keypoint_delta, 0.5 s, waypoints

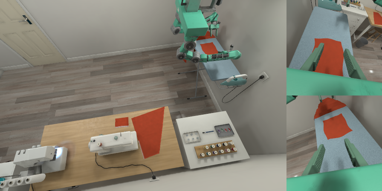R 904 1061 1144, -3 57 82, 100 0 3, 60. L 895 1062 1447, 3 57 -82, -100 0 -4, 60. Base. Camera 1377, -3 88 47, 100 4 0

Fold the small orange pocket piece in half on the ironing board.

R499501497500500500500500500 L500500499499500499499500499 B501552559
